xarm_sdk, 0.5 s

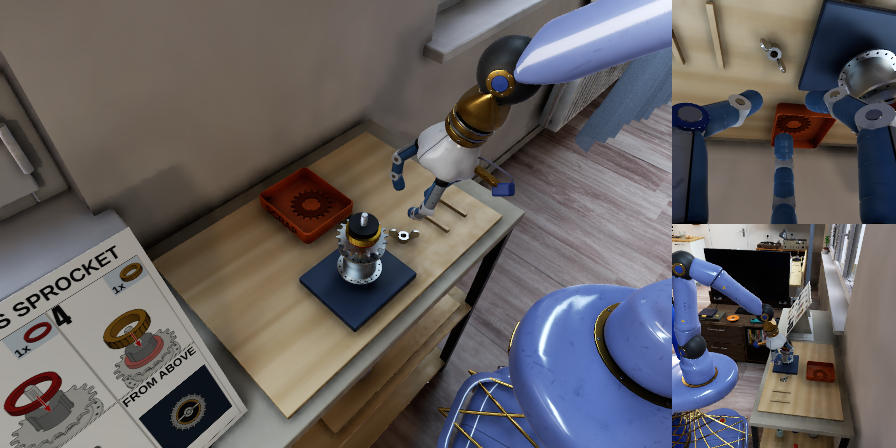R 449 -25 138, 31 -1 -95, 56 81 17, 42, tips 0 -29 147, 25 14 147, -25 14 147. Camera 311 477 635, 32 -58 -75, -86 -51 2
arm.set_servo_cartesian([449.4, -25.0, 138.4, 169.7, 14.6, 142.5])
arm.set_gripper_position(250)
arm.move_thumb(0.0, -28.9, 147.1)
arm.move_index(25.2, 14.1, 147.0)
arm.move_middle(-25.1, 14.4, 146.8)

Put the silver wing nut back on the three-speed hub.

arm.set_servo_cartesian([444.6, -35.9, 77.7, 176.3, 17.8, 163.6])
arm.set_gripper_position(253)
arm.move_index(25.2, 14.0, 147.1)
arm.move_middle(-25.4, 14.6, 146.8)
